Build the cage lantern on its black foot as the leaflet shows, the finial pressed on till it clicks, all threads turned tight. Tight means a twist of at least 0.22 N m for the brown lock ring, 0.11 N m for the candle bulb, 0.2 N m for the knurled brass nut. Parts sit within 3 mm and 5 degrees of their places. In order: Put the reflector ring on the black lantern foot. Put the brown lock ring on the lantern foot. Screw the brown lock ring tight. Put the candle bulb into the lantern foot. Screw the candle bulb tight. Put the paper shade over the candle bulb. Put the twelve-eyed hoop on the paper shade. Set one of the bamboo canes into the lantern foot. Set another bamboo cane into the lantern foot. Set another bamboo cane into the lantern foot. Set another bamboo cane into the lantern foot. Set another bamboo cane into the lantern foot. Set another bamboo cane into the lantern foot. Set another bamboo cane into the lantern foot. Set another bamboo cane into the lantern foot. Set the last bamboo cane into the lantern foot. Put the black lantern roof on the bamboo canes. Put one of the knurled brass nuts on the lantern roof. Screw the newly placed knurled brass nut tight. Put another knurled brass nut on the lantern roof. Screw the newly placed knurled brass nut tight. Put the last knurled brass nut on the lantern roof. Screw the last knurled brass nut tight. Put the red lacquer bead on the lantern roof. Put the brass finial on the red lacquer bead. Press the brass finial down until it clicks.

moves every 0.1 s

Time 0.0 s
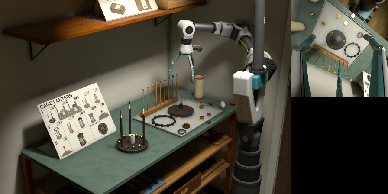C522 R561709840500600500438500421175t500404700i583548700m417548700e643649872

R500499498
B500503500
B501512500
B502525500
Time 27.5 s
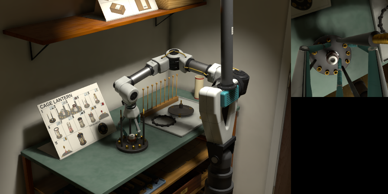C522 R484761753505595530600495499067t500460699i534520699m465521699e540667791

R494498497500501506500
R496500492494500504500m500498500
R497501489492500502500m499495500
R498501487491500502500
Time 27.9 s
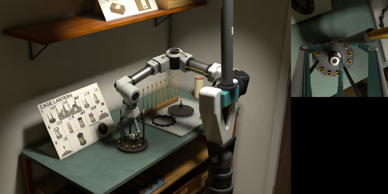C522 R482761752500595530600501497068t500460699i535520699m468526699e541667792

R496500487491500503500
R494500487492500504500m496492500
R491499490493500506500m497490500
R490499492494500507500m498488500
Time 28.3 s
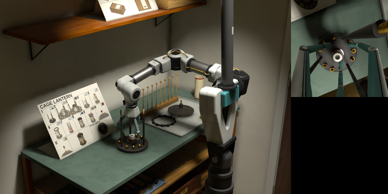C522 R481762748497598522600504497071t500460699i535520699m463527700e543669794

R488499494496499508500m500486499
R488500495496499509500m503487499
R490500493494499508500m507490499
R496501490492500504500m507494499
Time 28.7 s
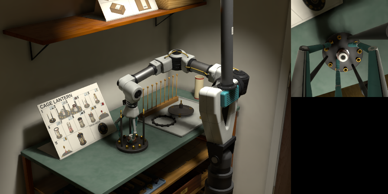C522 R477762747489598518599512498069t500460699i535520699m460515699e545670797

R508502491493500494500m505500500
R519502496498501485500m501507500
R523500506506501481500m500508501
R522498515515501482500
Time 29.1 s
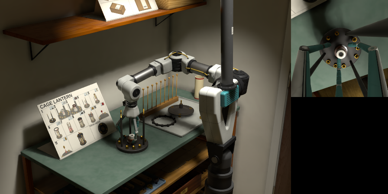C522 R481763745499599513600502496066t500460699i535520699m466518699e544672796

R513495522521501489500
R504494523522500497500
R495494516515499504500i500500501
R490496506506498508500
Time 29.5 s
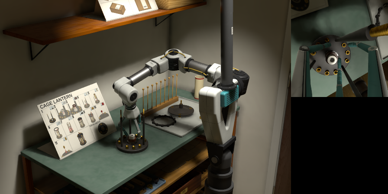C522 R485761753507594532600494495067t500460699i535520699m465520700e540667790

R492498497498499507500
R495500492494500504500
R497500489492500502500
R497501487491500502500m497495500
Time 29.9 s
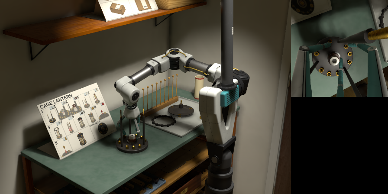C522 R482761753501595531600500496067t500460699i535520700m469525700e541667792

R496500487491500503500
R494500487491500504500m495493499e507504509
R492499489493500506500m497491499
R490499491494500507500m498489499
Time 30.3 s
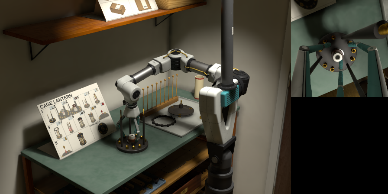C522 R481762748497598521600504497071t500460699i535520700m463527699e543669794

R489498494496500509500m500487499
R488499495496499509500m502487499
R490500493494499508500m505490499
R495501490492499504500m506495500
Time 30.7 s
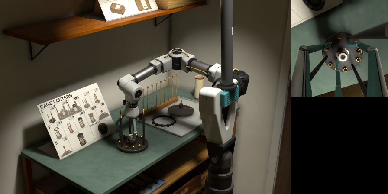C522 R477762747489598517599512498069t500460699i535520700m460515699e545669797

R507501491493500494500m505501500
R519502496498501485500m502506501
R523500507507502481500m500507501
R522499516515502482500
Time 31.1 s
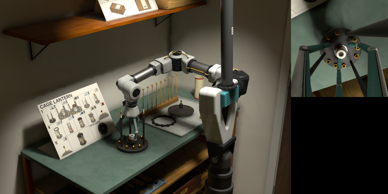C522 R481763745499599513600502496066t500460699i535520700m466518699e544671796

R513496522521501489500
R504494523522500497500
R495494516515499504500
R490495506506498508500
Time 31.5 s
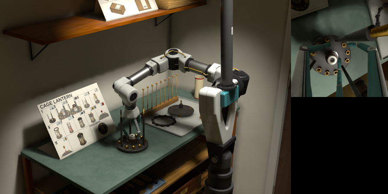C522 R484761754506594534600495495067t500460699i535520700m465520700e539666790

R492498496498499507500
R495499492494499504500
R497501489492500502500
R497500487491500502500m498494500
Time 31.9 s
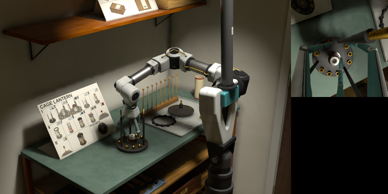C522 R482761753501595531600500497068t500460699i535520700m468526700e541666792

R496500487491500503500m497493499
R494500487491500504500
R492499489493500506500m497491499
R490499491494500507500m499489499
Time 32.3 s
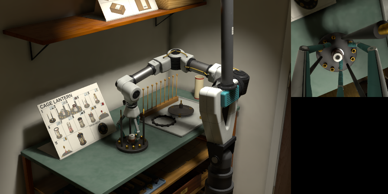C522 R481762748497598521600504497071t500460699i535520700m463527699e543668794

R489499494496500509500m500487499
R488499495496500509500m503486499
R490500493494499508500m506489499
R495501490492499504500m507494500
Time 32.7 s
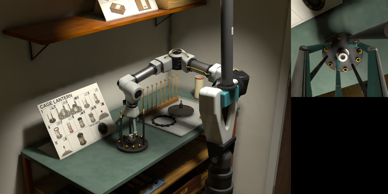C522 R477762747489598518599512497069t500460699i535520700m460515699e545669797

R507502491493500494500m504497500
R519502496498501485500m501506501
R523500506507502481500m500508501
R522498516515502482500
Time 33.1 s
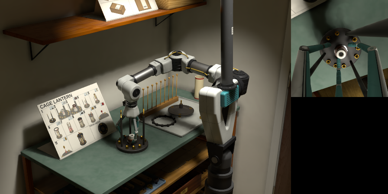C522 R481763745499599513600502496066t500460699i535520700m466517699e544671796

R513495522521501489500m499503500
R505494524522500496500
R500495518516499500500
R499496510509499501500
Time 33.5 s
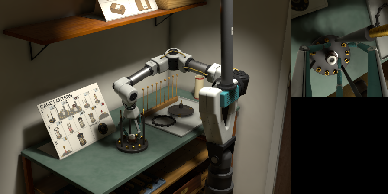C522 R485761754508594534600494495067t500460699i535520700m465520700e539666790

hold
hold
R500499499
hold
R497499497500500502500
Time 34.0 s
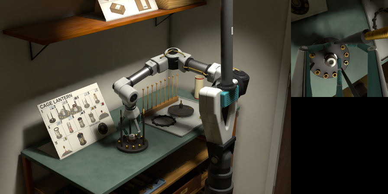C522 R485761755507593537600494495067t500460699i535520700m465520700e539666789

R493499495498499506500
R491499493496499507500
R494499491493499505500
R497500489492500503500
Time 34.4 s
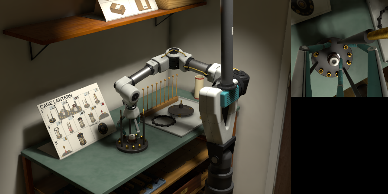C522 R482761753501595532600500497067t500460699i535520700m468525700e540666791

R498500487491500502500m497495500
R497500487491500502500
R495499487491500503500
R492500489492500505500m497491500
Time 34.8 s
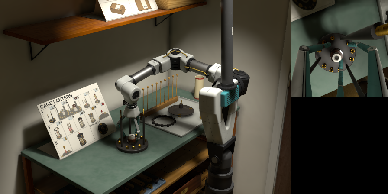C522 R482762750499597524600502497070t500460699i535520700m465527700e542668793

R491499491494500507500m498489500
R489499493496500508500m500487499
R488499495497499509500m502487499e506497506
R489500494496499508500m505490499e507501508
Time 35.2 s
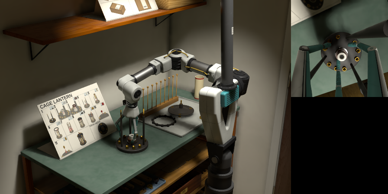C522 R478762747491598519600509497071t500460699i535520700m459518700e544669795

R492500491493499506500m507494499e509504510
R501501490492500499500m505497499
R514502493495501489500m502505500
R522502501502502483500m500507501
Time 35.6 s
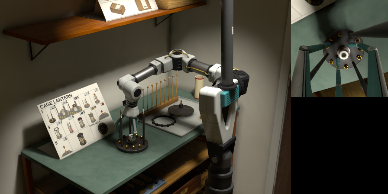C522 R479762744493599511600508497066t500460699i535520700m466516699e545670797

R524500511511502481500m500506501
R518497520518501485500m499503500
R509494524522500493500
R499494521519499501500
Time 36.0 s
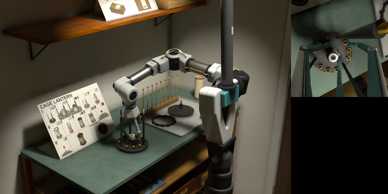C522 R485762750508596526600493495067t500460699i535520700m465520699e540668791

R491495511511499507500
R490497500502499508500
R494499493496499505500
R497500490492500503500
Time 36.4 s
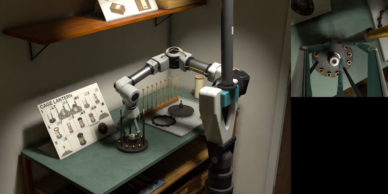C522 R482761753501594533600500496068t500460699i535520700m467525699e540665790

R498500488491500501500m499494500
R497500487491500502500m498493500
R495499487491500504500
R492499489492500505500m498491500
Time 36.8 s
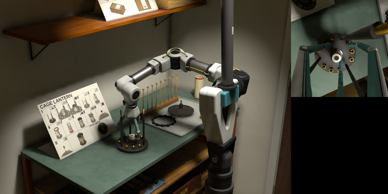C522 R482762749498597524600502497070t500460699i535520700m465527700e542667793

R490499490493500507500m498489500
R489499493495500508500m500487500
R488499495497499509500m502487499
R489500494496499508500m505489499
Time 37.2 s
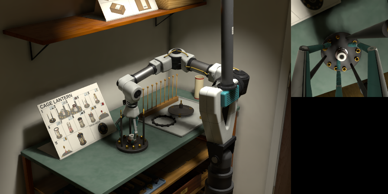C522 R478762747491598518600509497071t500460699i535520700m459519700e544668795

R492500491493499507500m508492499
R501501490492500500500m506496499
R514502493495501489500m502505500
R522502501502501482500m500508501
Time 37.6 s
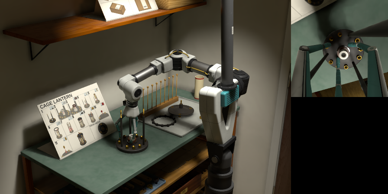C522 R479762744493599511600508497065t500460699i535520700m466515699e546670797

R523500511511502480500m499507501
R518497519518501485500
R509494524522501493500
R499494521519499501500
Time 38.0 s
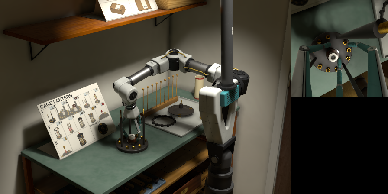C522 R485762752508595529600493495067t500460699i535520700m466520700e540668791

R491495511511499507500
R490497500502498508500
R494498493495499506500
R497500490492500503500
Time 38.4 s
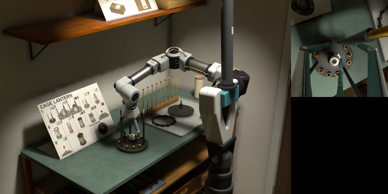C522 R482761753501595533600500497068t500460699i535520700m467525700e540665790

R498500488491500502500m498494499
R496500487491500502500
R494499487491500503500
R492499488492500505500m497491500
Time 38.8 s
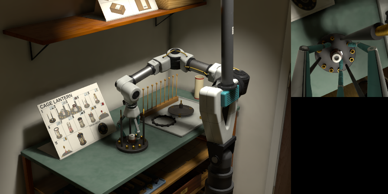C522 R481762749499597523600502497070t500460699i535520700m464528699e542667793

R491499490493500507500m498489500
R490499493495500508500m500487499
R489499495497500509500m503487499
R489499494496499508500
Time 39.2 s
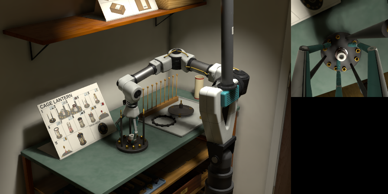C522 R478762747491598518600509497071t500460699i535520700m458519700e544668795

R491500491493499507500m508493499
R500501490492500500500m506496499
R514502493495501489500m503504500
R522502501502501482500m500507501
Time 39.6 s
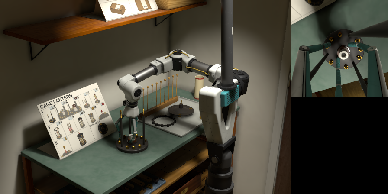C522 R479762744493599511600508496065t500460699i535520700m467515699e546671797

R524500511510501480500m499507501e484492481
R518497519518501485500e482486477
R509494524522501493500e483480476
R502494521520500499500e487486481
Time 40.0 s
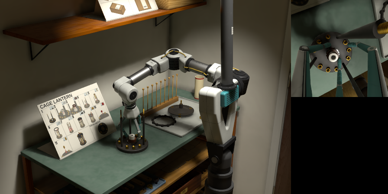C522 R485762752508595529600493495067t500460699i535520700m466520699e540667791

R499495514e493491489
R499497506506499501500
hold
hold
